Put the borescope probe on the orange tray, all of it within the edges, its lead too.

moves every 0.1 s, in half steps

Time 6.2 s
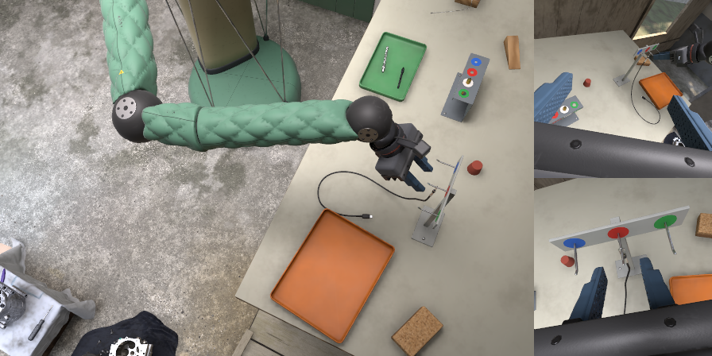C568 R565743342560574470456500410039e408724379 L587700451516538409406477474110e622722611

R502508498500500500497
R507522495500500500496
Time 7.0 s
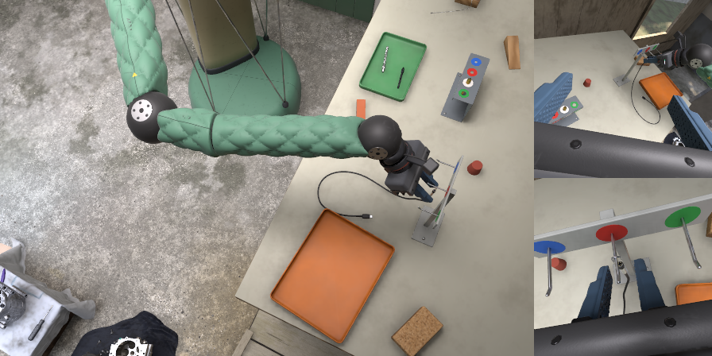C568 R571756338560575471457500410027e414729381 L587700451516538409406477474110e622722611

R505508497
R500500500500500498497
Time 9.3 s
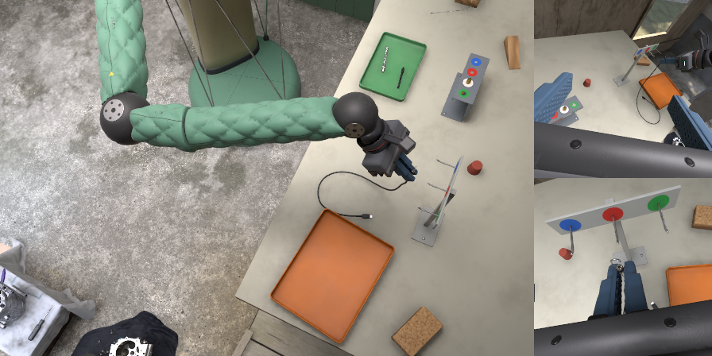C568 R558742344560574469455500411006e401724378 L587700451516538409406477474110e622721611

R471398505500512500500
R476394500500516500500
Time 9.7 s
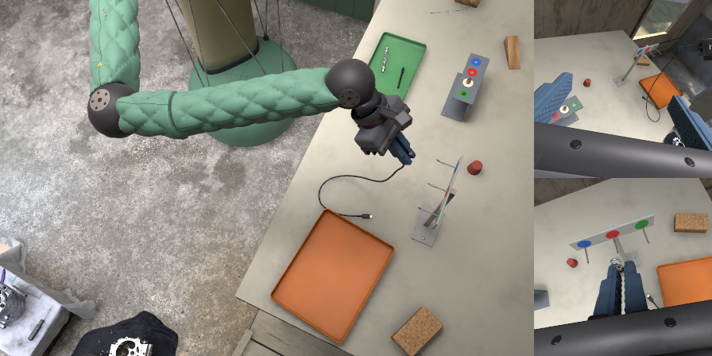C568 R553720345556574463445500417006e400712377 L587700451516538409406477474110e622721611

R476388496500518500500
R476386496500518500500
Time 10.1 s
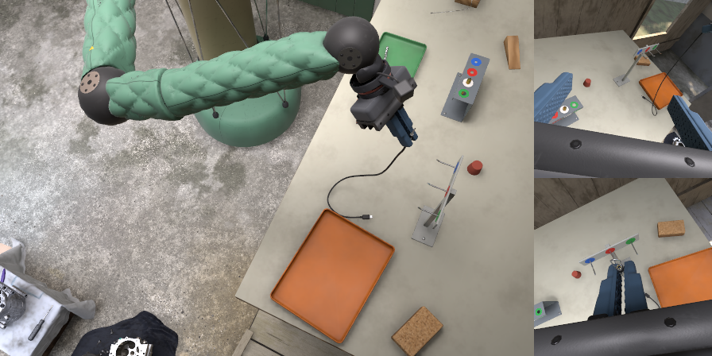C568 R549696343550574455434500425006e402697378 L587700451516538409406477474110e622721611

R478390498500520500500e533448509
R478388498500520500500
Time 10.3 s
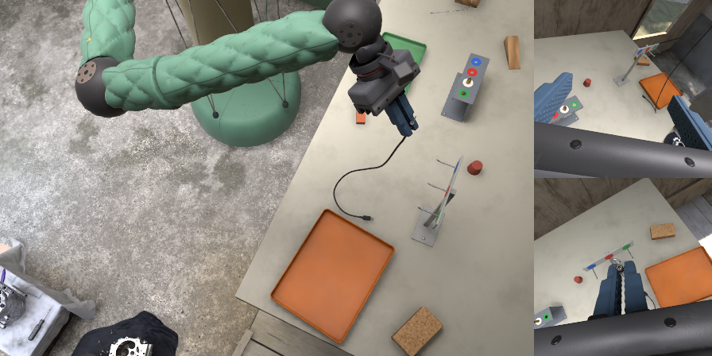C568 R546685343547574452429500430006e403692379 L587701451516538409406477474110e622722611

R478388498500518500500
R476388496500518500500
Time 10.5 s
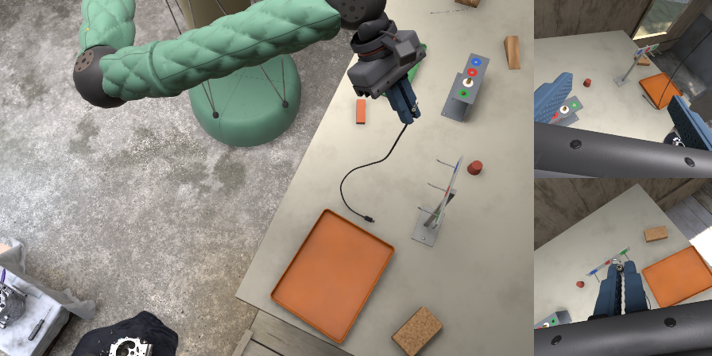C568 R545676343544574450425500434006e405684380 L587700451516538409406477474110e622721611

R476388496500520500500
R474388496498520500500
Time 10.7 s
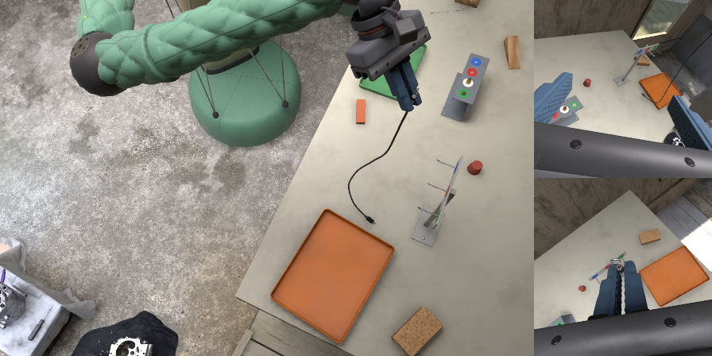C568 R542661342540574446420500441006e407676383 L587700451516538409406477474110e622721611

R468394487498518500500
R458402471500518500500
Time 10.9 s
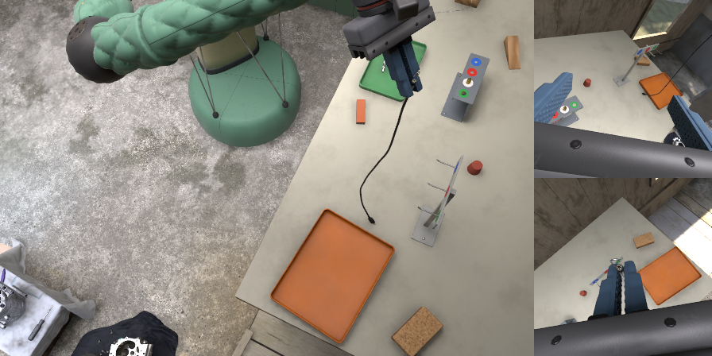C568 R540650341536574443416500446006e408669385 L587700451516538409406477474110e622721611

R451426455500516500500
R445452442498512500500
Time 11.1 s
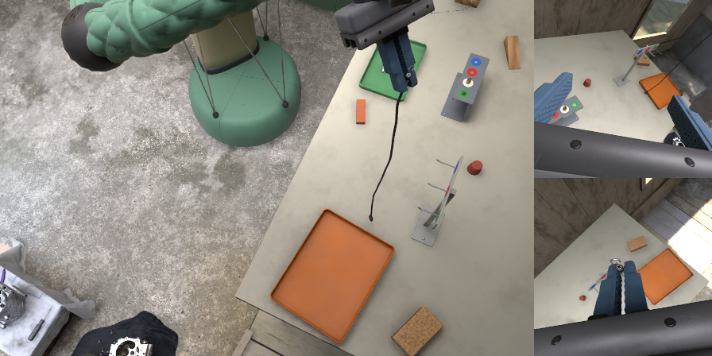C568 R535642336533574442413500451006e408664386 L587700451516538409406477474110e622722611

R440476431e494502499
R441488429500504498500e493512495
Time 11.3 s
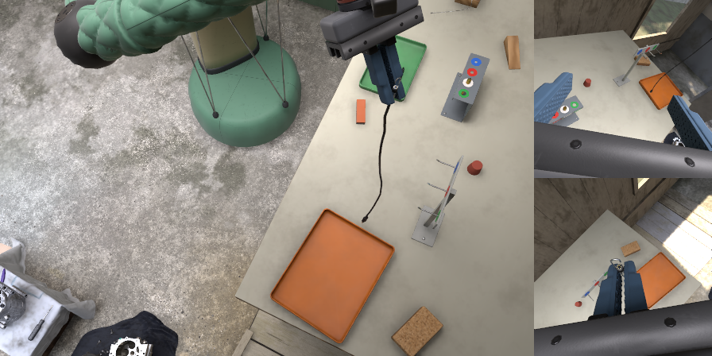C568 R531640331531574440412500453006e406663386 L587700451516538409406477474110e622722610

R443498428500504500500
R443498430498504500500
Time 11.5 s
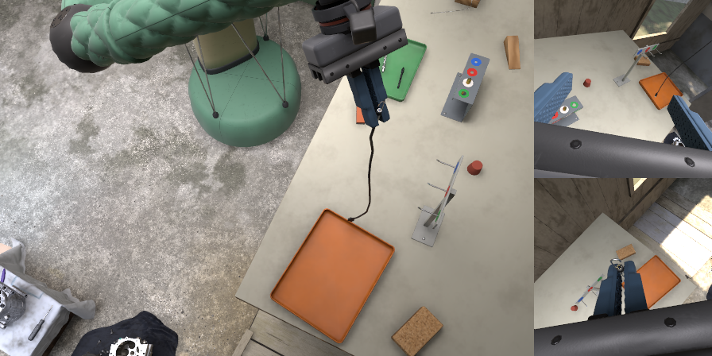C568 R524640321530574440411500455006e403664386 L587700451516538409406477474110e622722611

R442500432
R441500429500504500500
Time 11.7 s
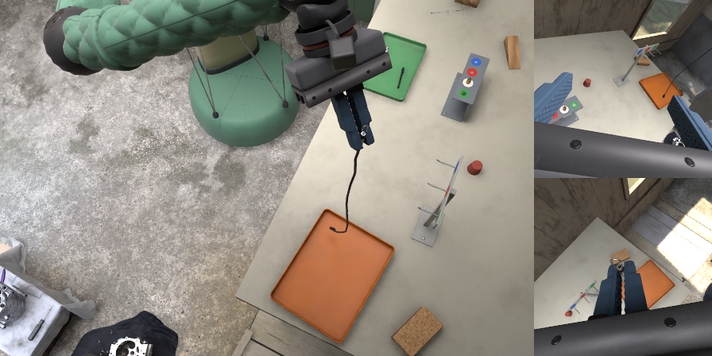C568 R520640315530574440410500456006e400665385 L587700451516538409406477474110e622722611

R443500430
R445500430
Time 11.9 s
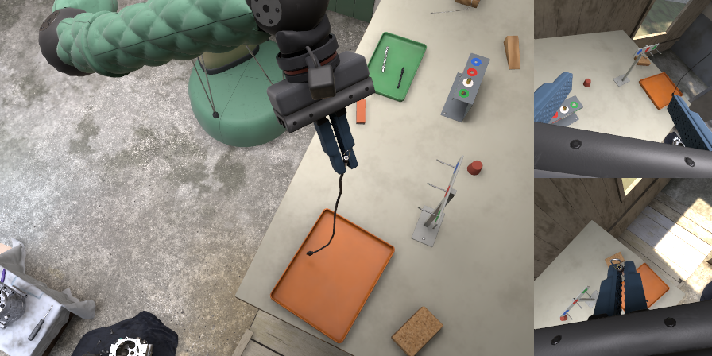C568 R513640305529574440410500457006e398665385 L587700451516538409406477474110e622721611

R444500432498504500500
R448500437
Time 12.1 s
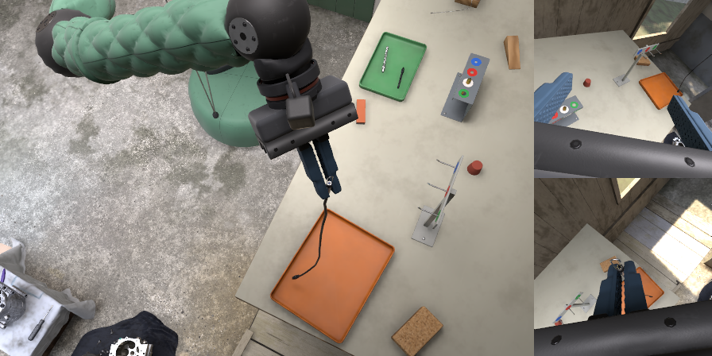C568 R508640299529574440410500457006e397665385 L587700451516538409406477474110e622722611

R459498455
R470498471
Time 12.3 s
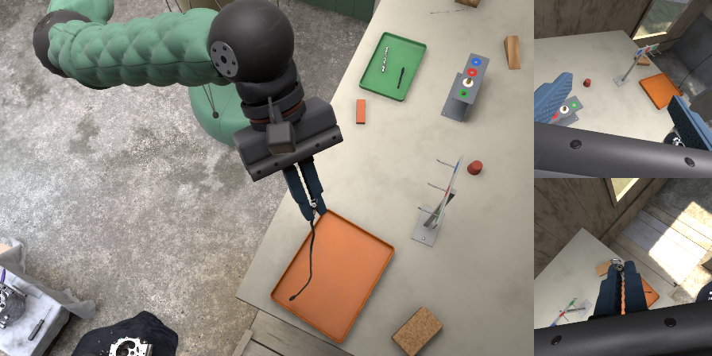C568 R504641293528574439409500458006e396665384 L587700451516538409406477474110e622721611

R486496488
hold
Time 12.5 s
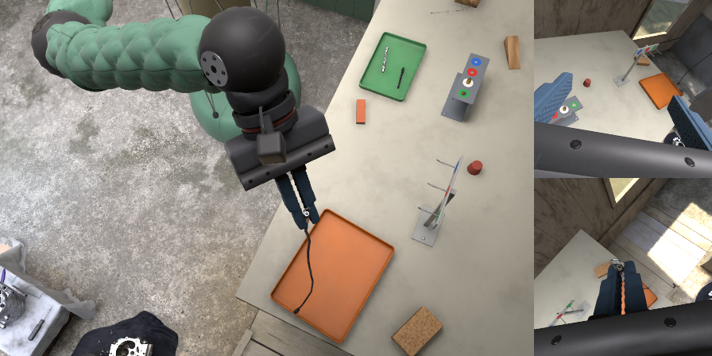C568 R501641290528574439409500458006e396665384 L587700451516538409406477474110e622721611

hold
hold
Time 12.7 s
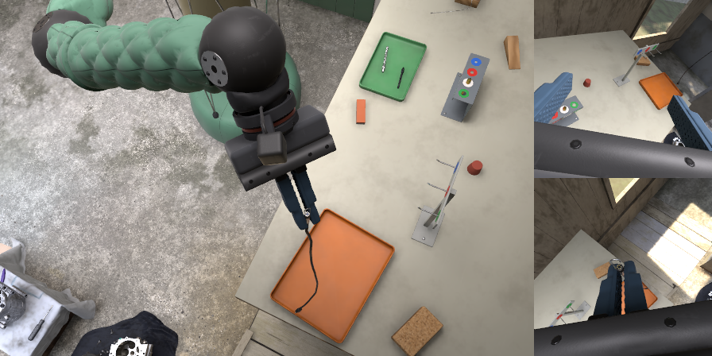C568 R501641290528574439409500458006e396665384 L587700451516538409406477474110e622721611

R496498501
hold
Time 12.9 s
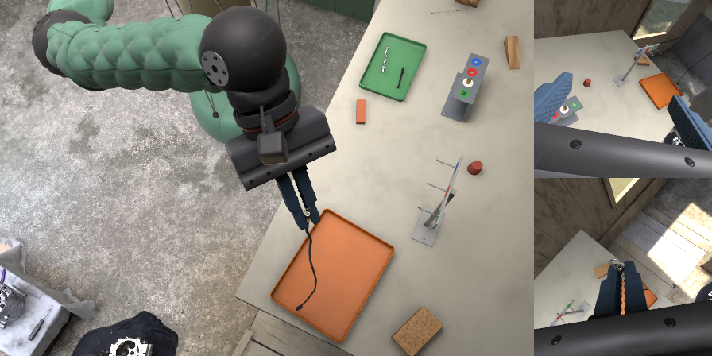C568 R502641290528574439409500458006e396665384 L587700451516538409406477474110e622721611

R494498501
hold
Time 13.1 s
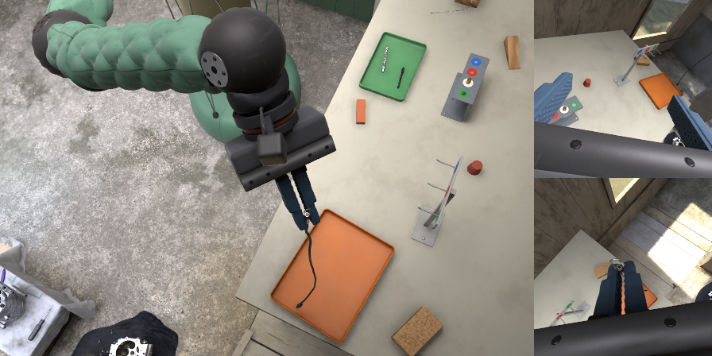C568 R501641290528574439409500458006e396665384 L587700451516538409406477474110e622721611

R495498503
hold
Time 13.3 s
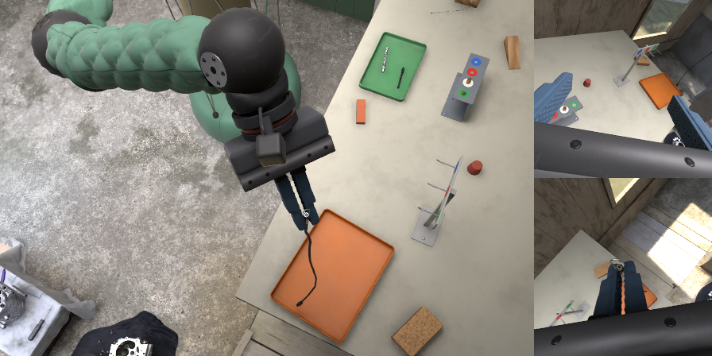C568 R501641290528574439409500458006e395666384 L587700451516538409406477474110e622721611

R496498501
hold
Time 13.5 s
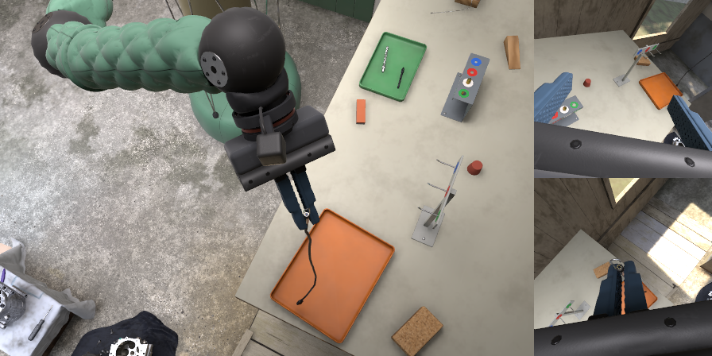C568 R501641290528574439409500458006e395666384 L587700451516538409406477474110e622721611

hold
hold
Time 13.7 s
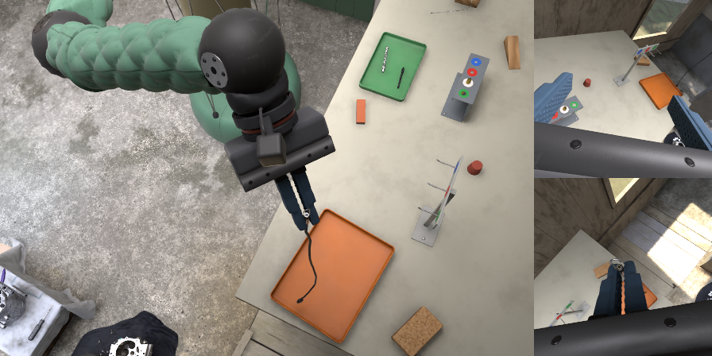C568 R501641290528574439409500458006e395666384 L587700451516538409406477474110e622721611

hold
hold
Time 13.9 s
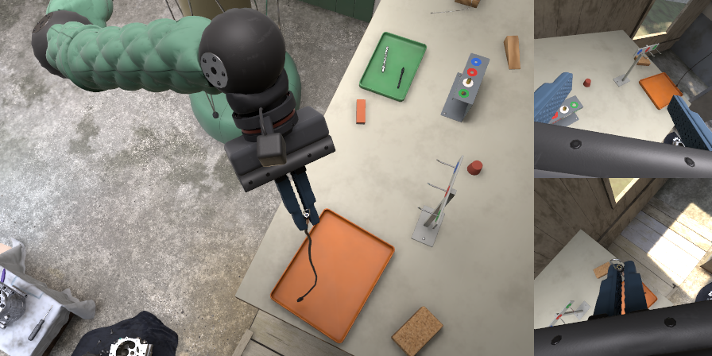C568 R501641290528574439409500458006e395666384 L587700451516538409406477474110e622721611

hold
hold
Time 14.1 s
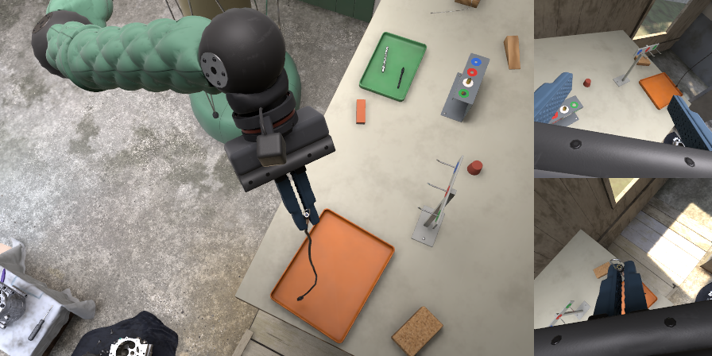C568 R501641290528574439409500458006e395666384 L587700451516538409406477474110e622721611

hold
hold
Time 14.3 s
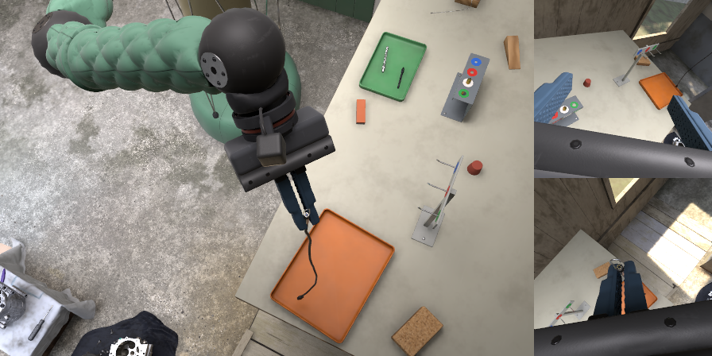C568 R501641290528574439409500458006e395666384 L587700451516538409406477474110e622721611

hold
hold
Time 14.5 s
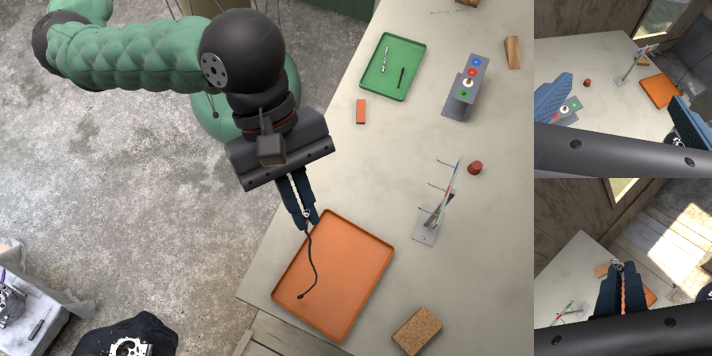C568 R501641290528574439409500458006e395666384 L587700451516538409406477474110e622721611

hold
hold
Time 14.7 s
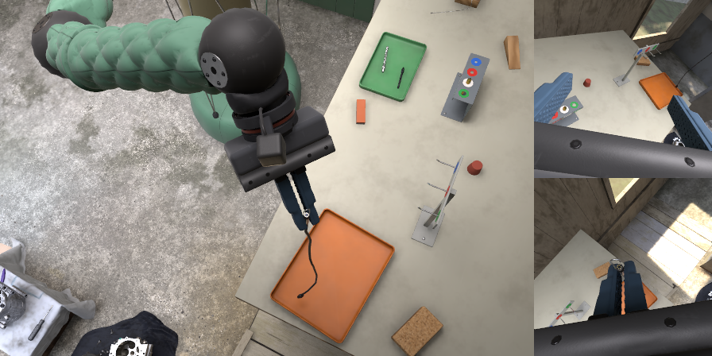C568 R501641290528574439409500458006e395666384 L587700451516538409406477474110e622721611

hold
hold
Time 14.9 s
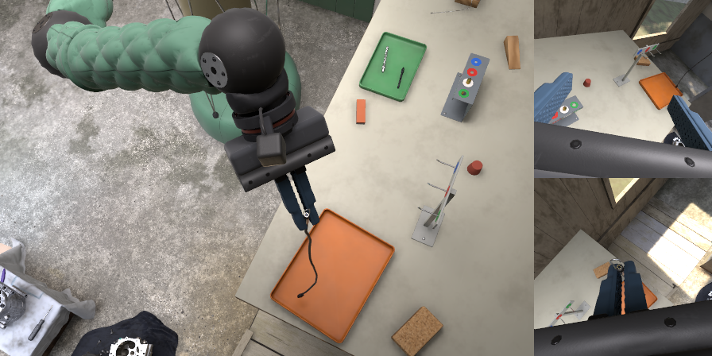C568 R501641290528574439409500458006e395666384 L587700451516538409406477474110e622721611

hold
hold
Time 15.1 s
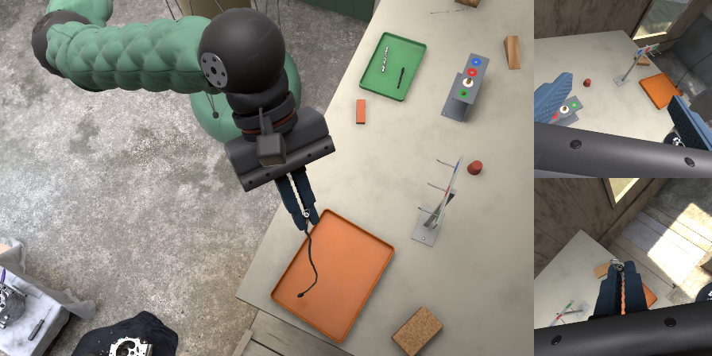C568 R501641290528574439409500458006e395666384 L587700451516538409406477474110e622721611

hold
hold
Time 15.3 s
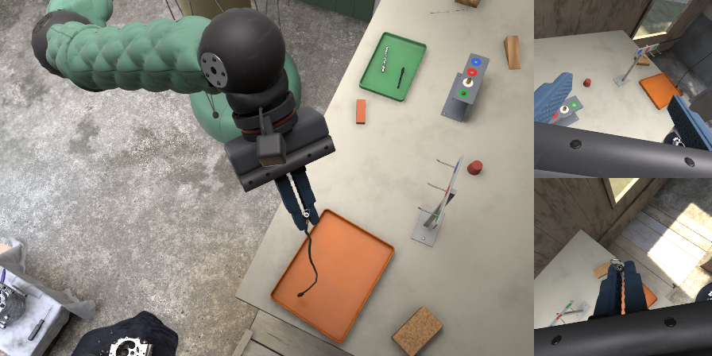C568 R501641290528574439409500458006e395666384 L587700451516538409406477474110e622721611

hold
hold
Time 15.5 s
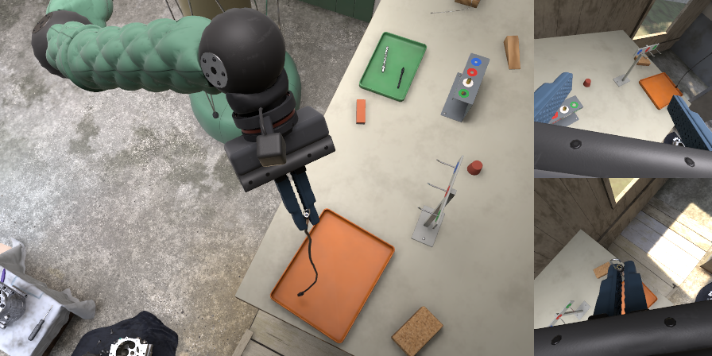C568 R501641290528574439409500458006e395666384 L587700451516538409406477474110e622721611

hold
hold
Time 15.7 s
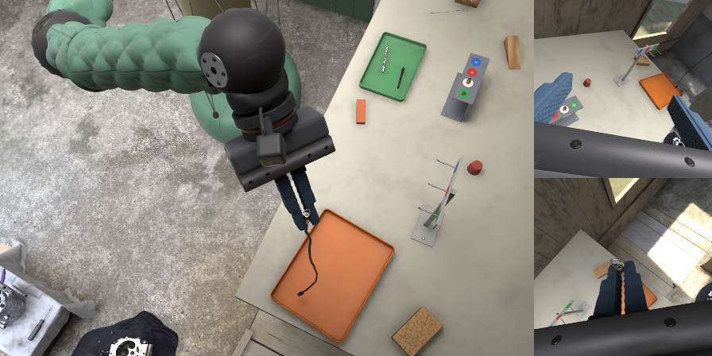C568 R501641290528574439409500458006e395666384 L587700451516538409406477474110e622721611

hold
hold
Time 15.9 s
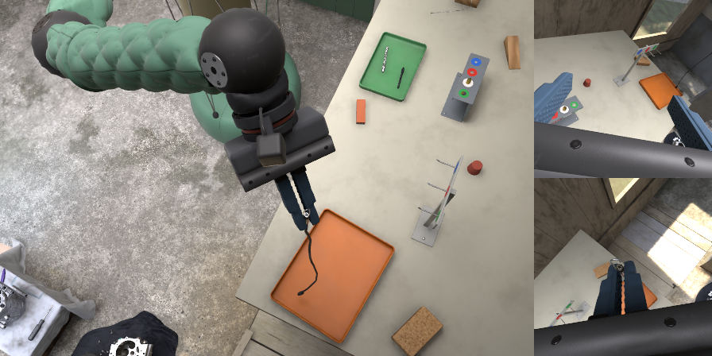C568 R501641290528574439409500458006e395666384 L587700451516538409406477474110e622721611

hold
hold
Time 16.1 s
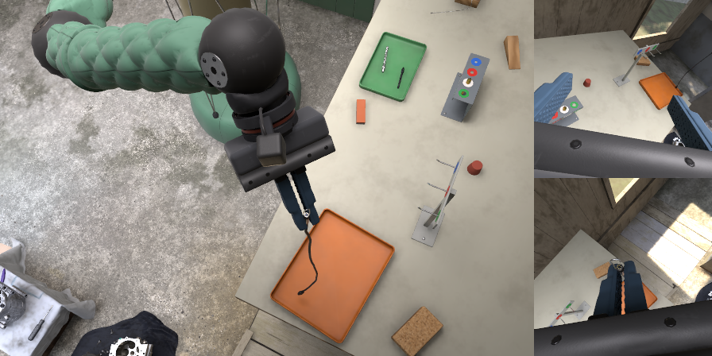C568 R501641290528574439409500458006e395666384 L587700451516538409406477474110e622721611

hold
hold
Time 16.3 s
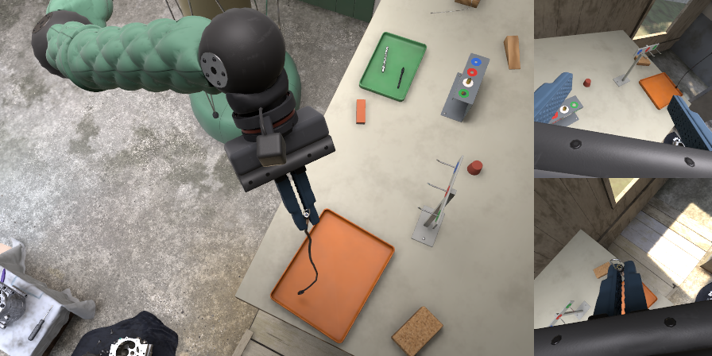C568 R501641290528574439409500458006e395666384 L587700451516538409406477474110e622721611

hold
hold
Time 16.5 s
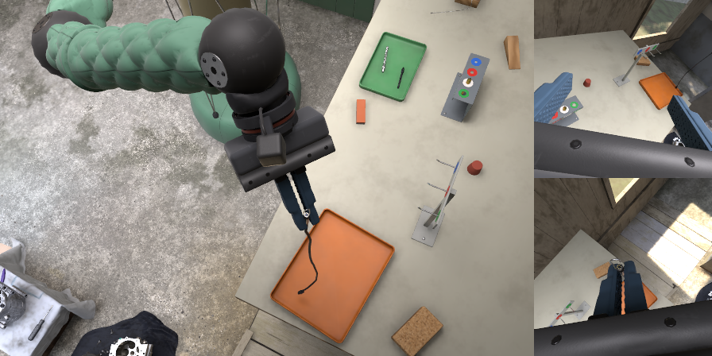C568 R501641290528574439409500458006e395666384 L587700451516538409406477474110e622721611

R494508513503504496500
R490520525505508495500
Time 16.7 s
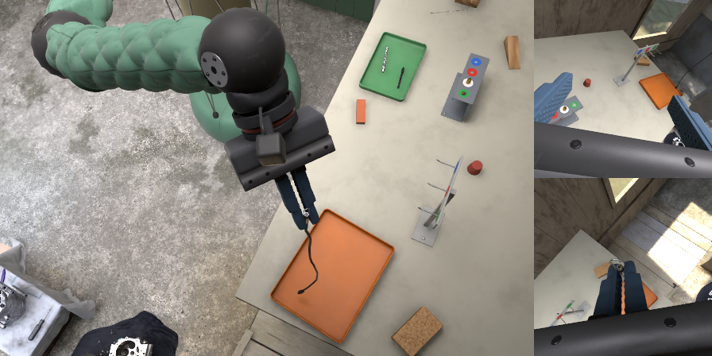C568 R501642291528574439409501459006e394666384 L587700451516538409406477474110e622721611

R484534536505514493500e486536488
R480544545506518489500
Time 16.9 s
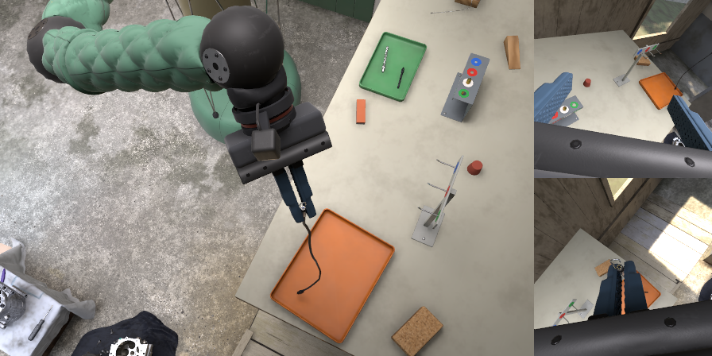C568 R500644293527574439407503462006e391669383 L587700451516538409406477474110e622721611

R481556554509524483500
R479562555509528481500
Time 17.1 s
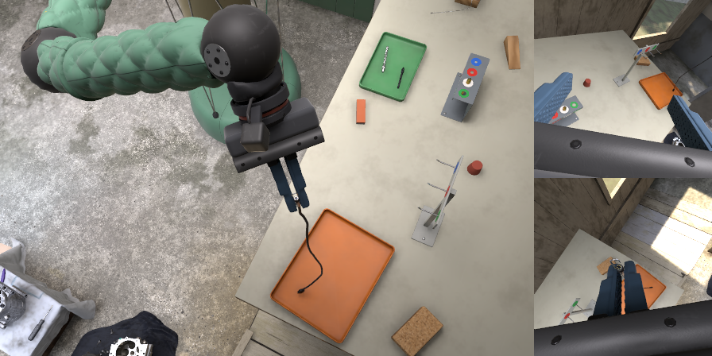C568 R499650298526574438405508469006e385674381 L587700451516538409406477474110e622721611

R479562551509530479500
R480564547509532479500
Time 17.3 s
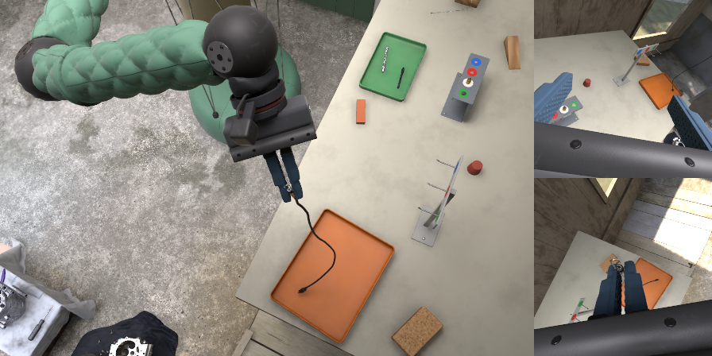C568 R496658305524574438403518483006e380679380 L587700451516538409406477474110e622721611

R479558539509532479500
R482558534509532479500
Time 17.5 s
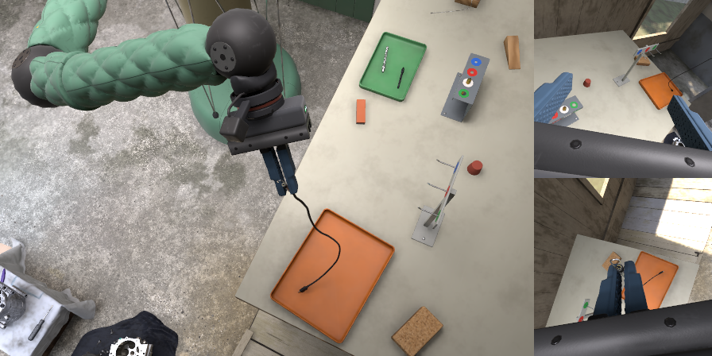C568 R495663308523575437403523492006e376684380 L587700451516538409406477474110e622721611

R484554526509532479500
R486556522508534479500
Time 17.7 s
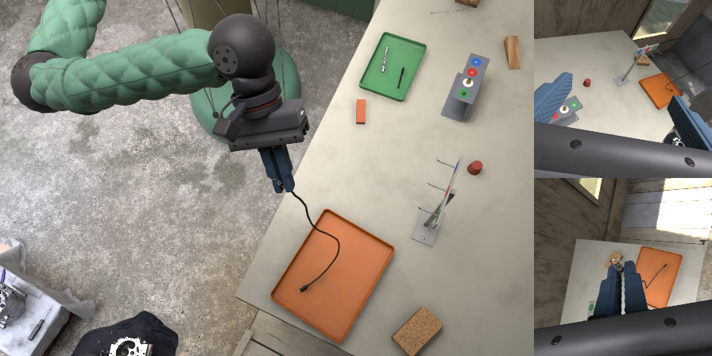C568 R493671312521575437406533508006e374688379 L587700451516538409406477474110e622721611

R489554520508532479500
R493552519508532479500
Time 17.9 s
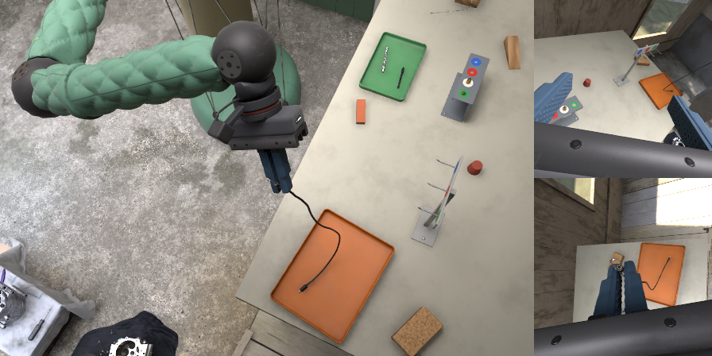C568 R492677314519575437410539520006e372692379 L587700451516538409406477474110e622721611

R495550515508532479500
R500548514508532479500
